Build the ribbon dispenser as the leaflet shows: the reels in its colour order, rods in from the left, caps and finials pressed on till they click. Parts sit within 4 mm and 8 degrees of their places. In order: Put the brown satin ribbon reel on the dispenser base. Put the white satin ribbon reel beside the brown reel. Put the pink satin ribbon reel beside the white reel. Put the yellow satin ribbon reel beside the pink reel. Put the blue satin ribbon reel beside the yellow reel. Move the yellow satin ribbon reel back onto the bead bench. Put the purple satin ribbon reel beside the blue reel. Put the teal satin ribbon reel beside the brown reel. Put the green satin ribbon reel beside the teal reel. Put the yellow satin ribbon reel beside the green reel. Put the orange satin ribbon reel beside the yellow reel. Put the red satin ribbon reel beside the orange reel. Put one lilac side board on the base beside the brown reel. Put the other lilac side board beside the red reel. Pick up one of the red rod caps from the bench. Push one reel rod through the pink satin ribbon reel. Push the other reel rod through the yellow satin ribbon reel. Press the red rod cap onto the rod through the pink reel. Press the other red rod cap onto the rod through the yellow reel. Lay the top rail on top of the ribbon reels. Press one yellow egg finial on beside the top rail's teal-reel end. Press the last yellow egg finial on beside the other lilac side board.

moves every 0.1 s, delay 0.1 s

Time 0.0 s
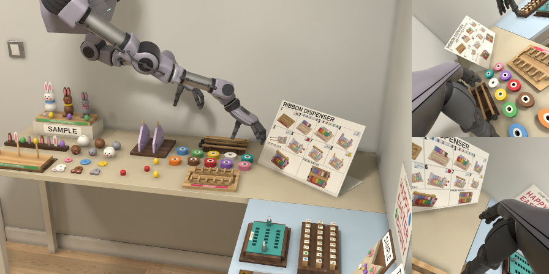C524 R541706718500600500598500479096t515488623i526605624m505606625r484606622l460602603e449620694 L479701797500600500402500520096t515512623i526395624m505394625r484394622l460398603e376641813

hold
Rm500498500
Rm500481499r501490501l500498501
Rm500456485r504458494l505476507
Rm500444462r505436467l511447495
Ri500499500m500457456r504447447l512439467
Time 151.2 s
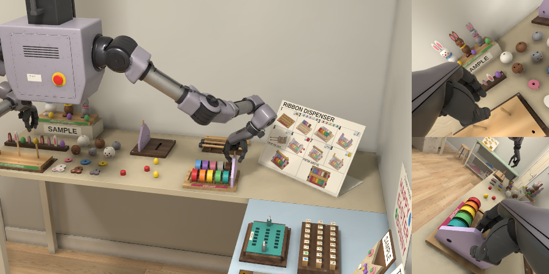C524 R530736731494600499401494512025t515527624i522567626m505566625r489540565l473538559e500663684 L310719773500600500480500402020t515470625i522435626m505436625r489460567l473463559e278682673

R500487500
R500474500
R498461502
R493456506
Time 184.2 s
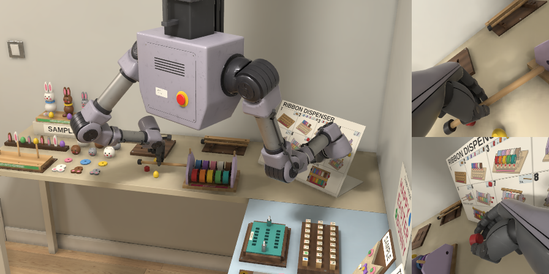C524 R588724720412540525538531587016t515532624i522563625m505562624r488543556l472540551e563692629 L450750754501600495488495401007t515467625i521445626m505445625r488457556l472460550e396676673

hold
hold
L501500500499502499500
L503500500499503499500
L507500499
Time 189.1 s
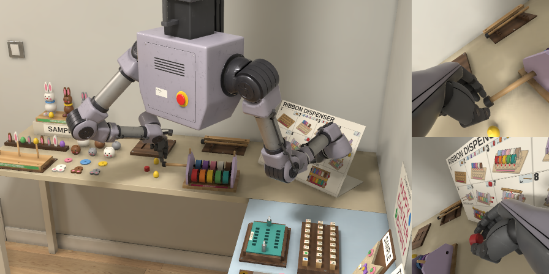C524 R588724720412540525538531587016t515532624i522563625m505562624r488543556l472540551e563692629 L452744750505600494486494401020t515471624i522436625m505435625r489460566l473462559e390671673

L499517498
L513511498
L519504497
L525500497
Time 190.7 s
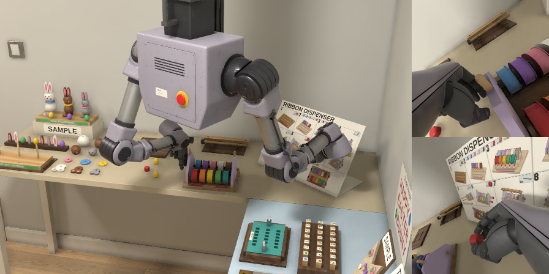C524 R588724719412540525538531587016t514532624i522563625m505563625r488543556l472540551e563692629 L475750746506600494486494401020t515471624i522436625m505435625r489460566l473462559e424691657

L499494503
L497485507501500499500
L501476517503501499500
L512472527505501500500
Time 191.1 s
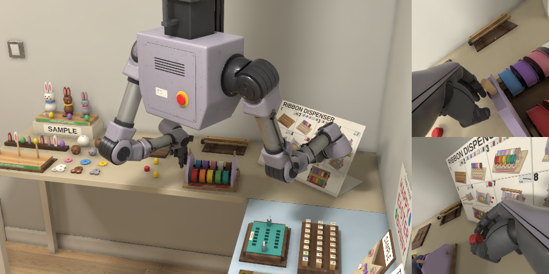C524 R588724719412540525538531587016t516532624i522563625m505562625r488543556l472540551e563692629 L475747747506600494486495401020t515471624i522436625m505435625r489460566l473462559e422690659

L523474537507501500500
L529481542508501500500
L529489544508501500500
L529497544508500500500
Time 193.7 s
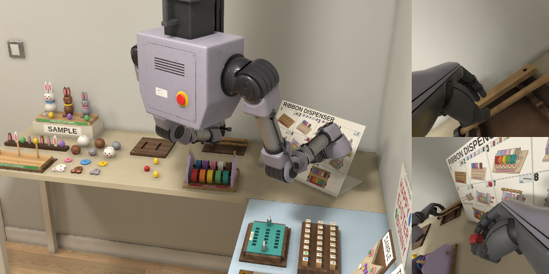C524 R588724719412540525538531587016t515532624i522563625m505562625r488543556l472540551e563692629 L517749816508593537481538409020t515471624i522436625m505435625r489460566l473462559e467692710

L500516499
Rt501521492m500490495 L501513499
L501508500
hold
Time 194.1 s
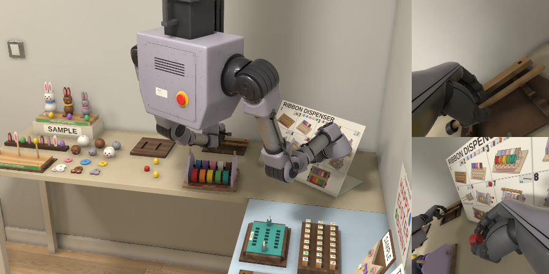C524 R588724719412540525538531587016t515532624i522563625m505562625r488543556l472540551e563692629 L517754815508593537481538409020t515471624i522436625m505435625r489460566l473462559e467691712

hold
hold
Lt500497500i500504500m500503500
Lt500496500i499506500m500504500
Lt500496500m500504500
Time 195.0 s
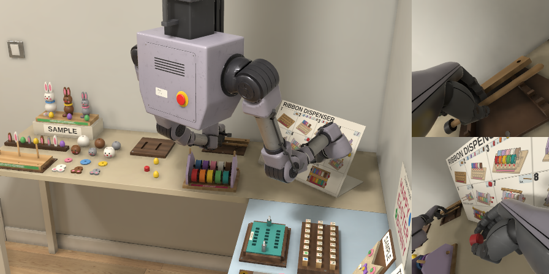C524 R588724719412540525538531587016t514532624i522563625m505562625r488543556l472540551e563692629 L517754815508593537481538409010t515468625i521443626m505442625r489460566l473462559e467691712

Lm500505500
Rt503521493 Lm500505500
Lt500497499i500503499m500500499
Lt501492498i500506499m500502498r500500499l500500499
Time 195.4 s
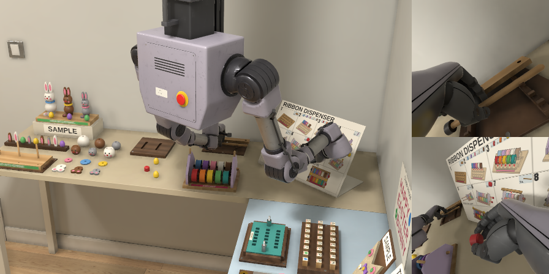C524 R588724720412540525538531587016t514532624i522563625m505562625r488543556l472540551e563692629 L517754816508593537481538409010t515470625i521444625m505445626r489460566l473462559e467691712

Lt501488497i499507498m500504497r500500497l500500497
L498494500500499500500t501488497i499507498m500506497
L496484499r500500497
L486480495499498501500r500500497l500500498
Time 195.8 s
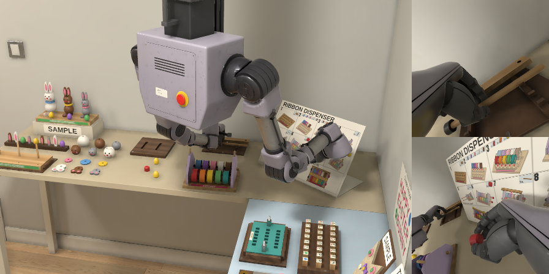C524 R588724720412540525538531587016t514532624i522563625m505562625r488543556l472540551e563692629 L516754816508593537481538409008t515468624i521445625m505445625r489460563l473462557e467691712

L469483490497496501500m500505498l500500498
L454489485496494501500r500500497l500500498
L448492481496493501500r500499497l500499498
L448493479495494501500
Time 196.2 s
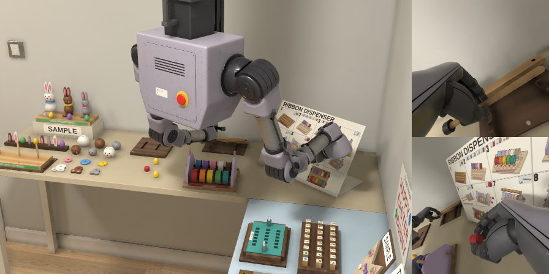C524 R588724719412540525538531587016t514532624i522563625m505562625r488543556l472540551e563692629 L505747812506594534486534407007t515468624i521446626m505445625r489460560l473462554e458695704

L451495477495494501500r500499498l500499498
L451495474494495502500
L454497471494496502500r500499498l500499498
L456496468492497501500
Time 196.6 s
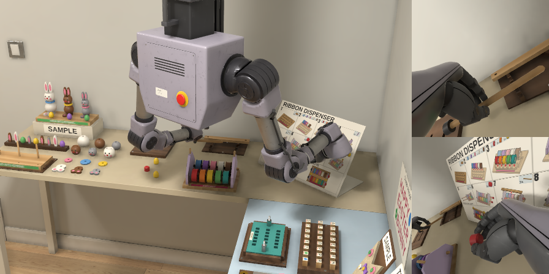C524 R588724719412540524538531587016t514532624i522563625m505562625r488543556l472540551e563692629 L482744800501597526493526404007t515468624i521446626m505445625r488459557l473461552e435696694

L458497465491497501500
L460496463491498501500
L463497461491499501500
L465496458489500501500
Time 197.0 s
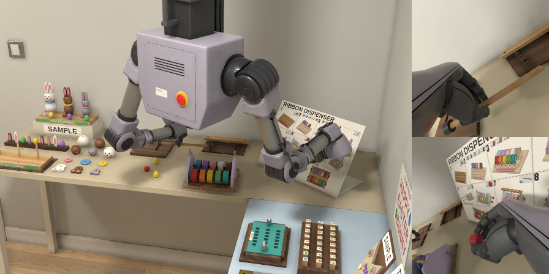C524 R588724720412540524538531587016t514532624i522563625m505562625r488543556l472540551e563692629 L467743787500599516496516401007t515468624i521446626m505445625r488458556l472460551e419692688

L467496456488500501500
L471497454488501501500
L476499452487502501500
L481502451486503500500
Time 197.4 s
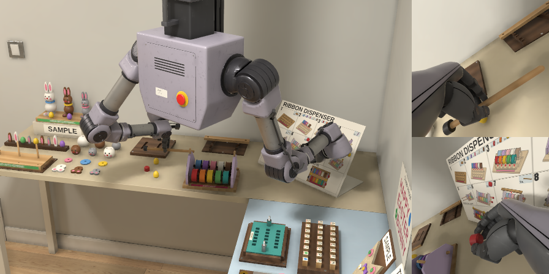C524 R588724720412540524538531587016t514532624i522563625m505562625r488543556l472540551e563692629 L453742765499600499495499400007t515468624i521446626m505445625r488458556l472460551e395676681

L484506451485504500500
Rt504521493 L487511451485504500500
L489516451485504501500
L495517459488504500500i499508497m500504498r500499500
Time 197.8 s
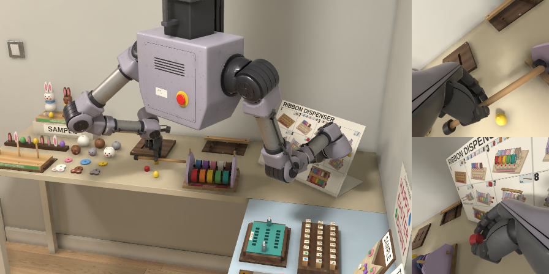C524 R588724720412540524538531587016t515532624i522563625m505562625r488543556l472540551e563692629 L447744744498598479489479403007t515468624i521446626m505445625r488458556l472460551e387668675

L502516473492503500500
L506511487496501500500
L505506496
L501502499
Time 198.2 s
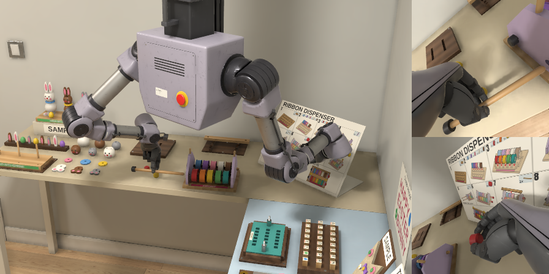C524 R588724719412540525538531587016t516532624i522563625m505562624r488543556l472540551e563692629 L447750734497595469486469406007t515468624i521446625m505445625r488457556l472460551e390671669

hold
hold
hold
hold
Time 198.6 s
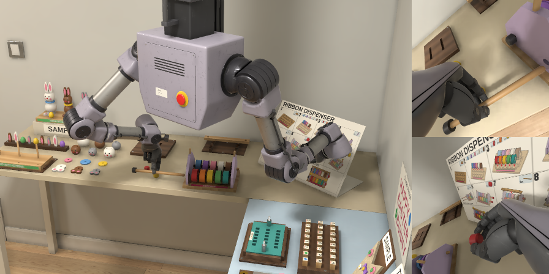C524 R588724719412540525538531587016t516532624i522563625m505562624r488543556l472540551e563692629 L447750733496595469486469406007t515468624i521446625m505445625r488457556l472460551e391671669

Rt501521492
L501499501
hold
hold
hold
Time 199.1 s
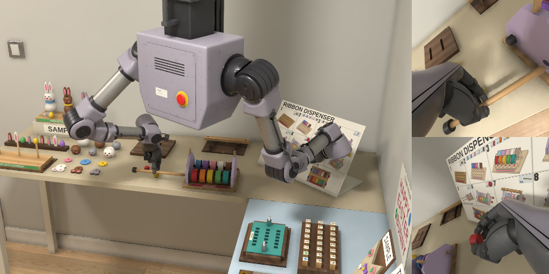C524 R588724720412540525538531587016t515532624i522563625m505562624r488543556l472540551e563692629 L448750734497595469486469406007t515468624i521446625m505445625r488457556l472460551e391672669

L501502500500499499500
L504502501
L507502500500499499500
L509500499
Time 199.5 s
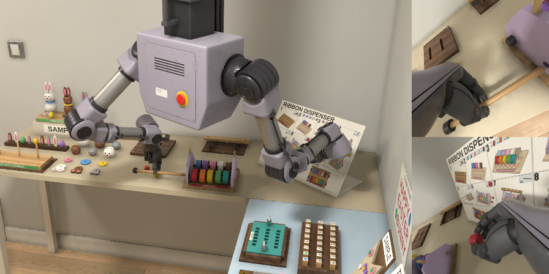C524 R588724719412540525538531587016t515532624i522563625m505562624r488543556l472540551e563692629 L449751734498595469487469406007t515468624i521446625m505445625r488457556l472460551e392672668

L509500498
L509500499
L506500500
hold
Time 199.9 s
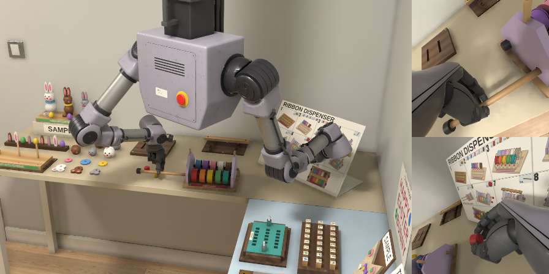C524 R588724719412540525538531587016t515532624i522563625m505562624r488543556l472540551e563692629 L453751733498595469487469406007t515468624i521446625m505445625r488457556l472460551e397677665

hold
hold
L510500498
L520500497
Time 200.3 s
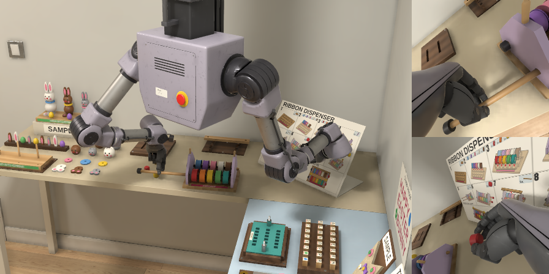C524 R588724720412540525538531587016t515532624i522563625m505562624r488543556l472540551e563692629 L453751733498595469487469406007t515468624i521446625m505445625r488457556l472460551e397677665

L528500496
L528500496
L529500495
L529500495
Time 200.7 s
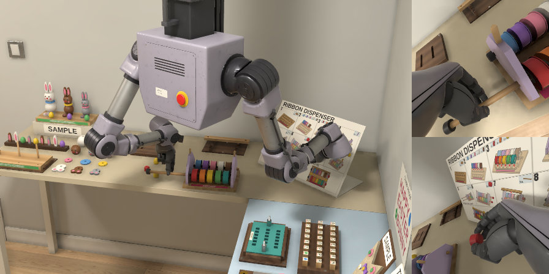C524 R588724720412540525538531587016t515532624i522563625m505562624r488543556l472540551e563692629 L464751732498595469487469406007t514468624i521446625m505445625r488457556l472460551e411685659

L527500496
L521500497
L511500498
hold
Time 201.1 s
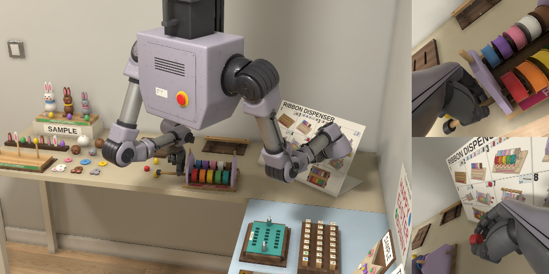C524 R588724719412540525538531587016t515532624i522563625m505562624r488543556l472540551e563692629 L474751730498595469487469406007t514468624i521446625m505445625r488457556l472460551e427691653

L500500500
hold
Lt502492498i499506498m500503499
Lt501497499i500502499m500501499
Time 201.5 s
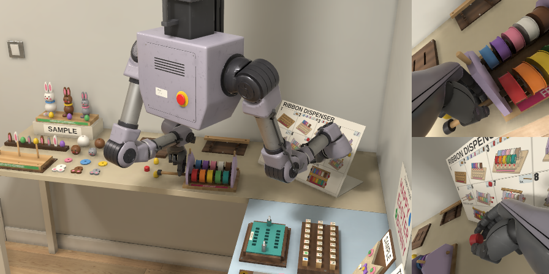C524 R588724719412540525538531587016t515532624i522563625m505562624r488543556l472540551e563692629 L474751730498595469487469406007t515468624i521446625m505445625r488457556l472460551e428691653

Lt500501500i500499500m500499500
hold
Lt500501500i500499500m500499500
Li500499500m500499500
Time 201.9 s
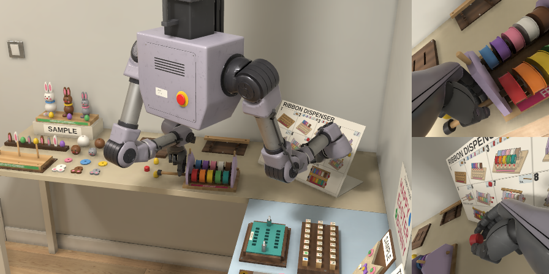C524 R588724719412540525538531587016t515532624i522563625m505562624r488543556l472540551e563692629 L474751730498595469487469406010t515470624i521444626m505444625r488457556l472460551e428691653

Lt500503500i500497500m500497500
Lt500505500i501493500m500493500r500501503l500501502
Lt500503500i501492500m500493500r500501505l500501504
Lt500501500r500501505l500501505
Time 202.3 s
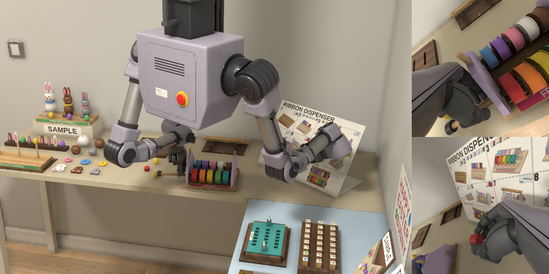C524 R588724719412540525538531587016t515532624i522563625m505562624r488543556l472540551e563692629 L474751730498595469487469406018t515473624i522440626m505439625r488458557l472461552e428691653

Lt500498500r500501505l500501505
Lt500497500r500501505l500501504
L499498500r500501504l500501503
L498489500r500501503
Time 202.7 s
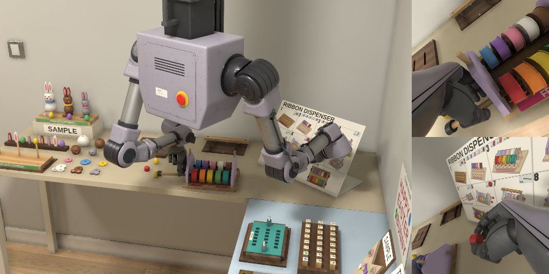C524 R588724719412540525538531587016t515532624i522563625m505562624r488543556l472540551e563692629 L474751730498595469487469406021t515472624i522435626m505436625r489459564l473462558e428691653

L494480500l500500501
L477482501500499499500
L459489501
L447493501499500498500
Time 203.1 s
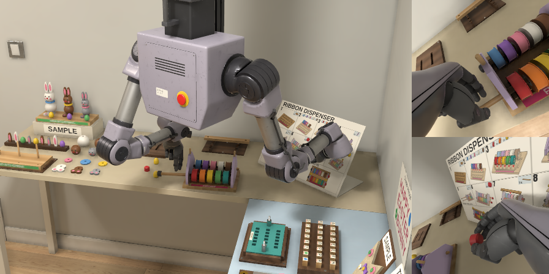C524 R588724719412540525538531587016t515532624i522563625m505562624r488543556l472540551e563692629 L465744730499595469488469406020t515471624i522435626m505436625r489460566l473462559e413685657

L447496500
L454503500499501497500
L464509499
L482514499
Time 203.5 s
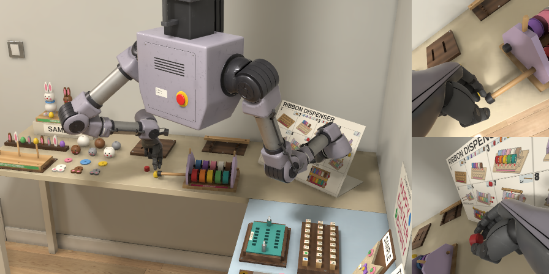C524 R588724720412540524538531587016t515532624i522563625m505562624r488543556l472540551e563692629 L446745730502595468486469406020t515471624i522435626m505436625r489460566l473462559e383662672

L500516499
L513512498
L518505497
L524500496
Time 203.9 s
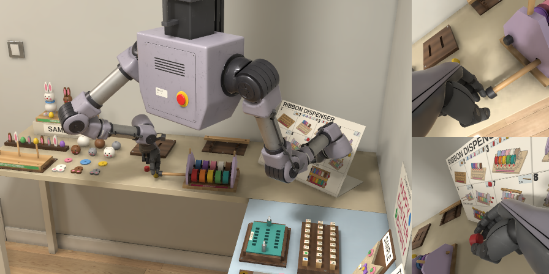C524 R588724719412540525538531587016t515532624i522563625m505562624r488543556l472540551e563692629 L448749730502595468486469406020t515471624i522435626m505436625r489460566l473462559e387666668

L531499495
L535500495
L535500495
L533500495
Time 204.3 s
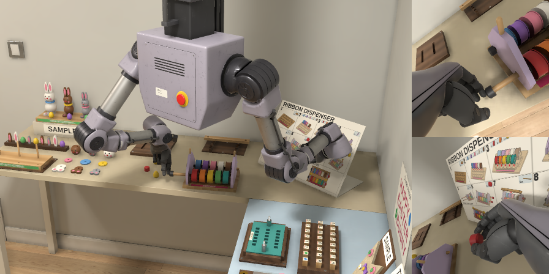C524 R588724719412540525538531587016t515532624i522563625m505562624r488543556l472540551e563692629 L462749727502595468486469406020t515471624i522435626m505436625r489460566l473462559e408682656

Rt503521493m500490496 L530500495
L523500497
L516500498
L507500499
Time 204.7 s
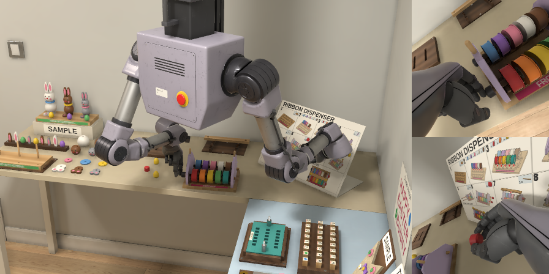C524 R588724719412540525538531587016t515532624i522563625m505562625r488543556l472540551e563692629 L471749726502595468486469406020t515471624i522435626m505436625r489460566l473462559e421687650

hold
L500500500
hold
L500498500
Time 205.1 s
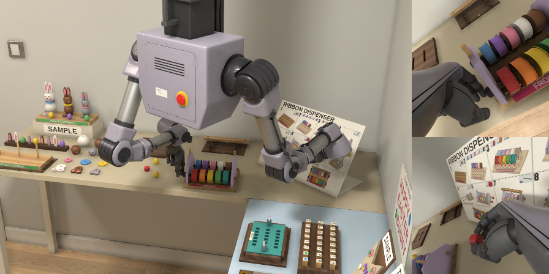C524 R588724719412540525538531587016t515532624i522563625m505562625r488543556l472540551e563692629 L473749726502595468486469406020t515471624i522435626m505436625r489460566l473462559e425688649

L496488501
L494476502500500499500
L499462504499500498500
L507453505498500497500
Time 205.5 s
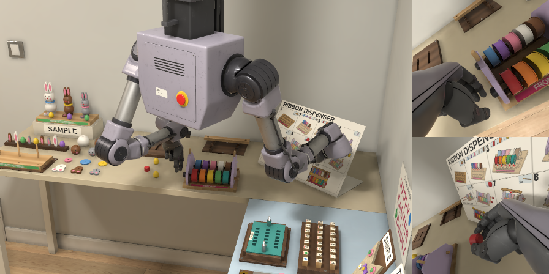C524 R588724719412540525538531587016t515532624i522563625m505562625r488543556l472540551e563692629 L471742726503595468486469406020t515471624i522435626m505436625r489460566l473462559e422687650

L514448506498500497500
L518450506497501496500
L528458510496501493500
L538471514494501490500
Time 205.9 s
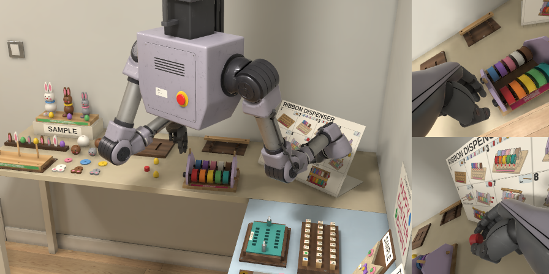C524 R588724719412540525538531587016t515532624i522563625m505562625r488543556l472540551e563692629 L477722729508594466483467407020t515471624i522435626m505436625r489460566l473462559e423690657

L547485517493502489500
L550495518492502488500
L552501518492502487500
L550503518493502487500
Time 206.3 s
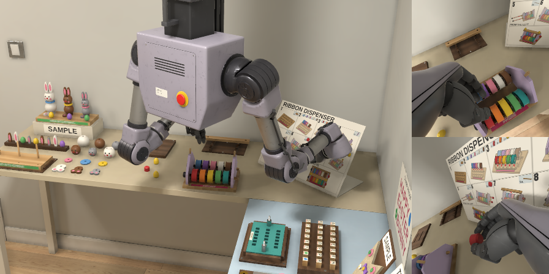C524 R588724719412540525538531587016t515532624i522563625m505562625r488543556l472540551e563692629 L497716735522587456475461411020t515471624i522435626m505436625r489460566l473462559e437697671

L549503518493501487500
L549503518493501487500
L540503515495501490500
L528503510497500493500
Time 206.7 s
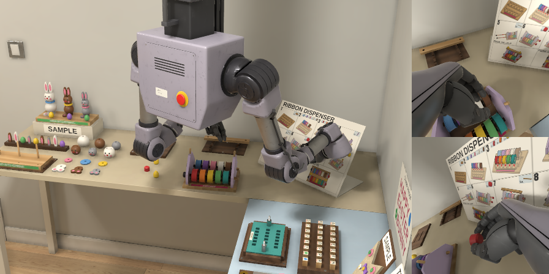C524 R588724720412540525538531587016t515532624i522563625m505562625r488543556l472540551e563692629 L518717742535577447466457416020t515471624i522435626m505436625r489460566l473462559e449699682

L514502504498500496500
L505501502
L500500501
hold
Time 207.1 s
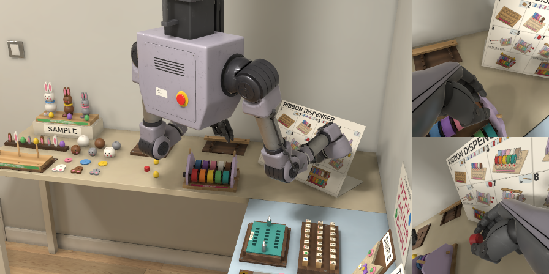C524 R588724720412540525538531587016t515532624i522563625m505562625r488543556l472540551e563692629 L523717744538574445464457417020t515471624i522435626m505436625r489460566l473462559e454699685

B500501501
B497504510
B491510527
B484516545
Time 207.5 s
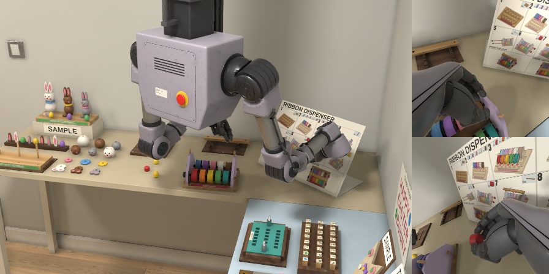C524 R586724721411540523537531588016t515532624i522563625m505562625r488543556l472540551e562692630 L521717745539574446465457417020t515471624i522435626m505436625r489460566l473462559e453699685

B480521558
B478522563
B478522563
B481519553
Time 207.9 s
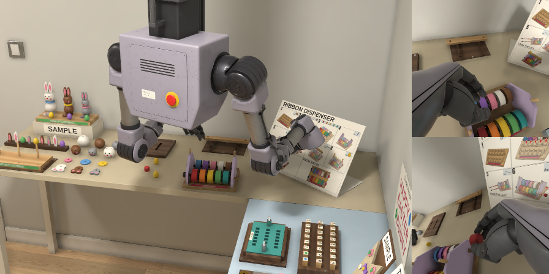C524 R558724735409540508521531593016t515532624i522563625m505562625r488543556l472540551e552692640 L489717748548574453480457412020t515471624i522435626m505436625r489460566l473462559e434699678

B487514539
B493507521
hold
hold
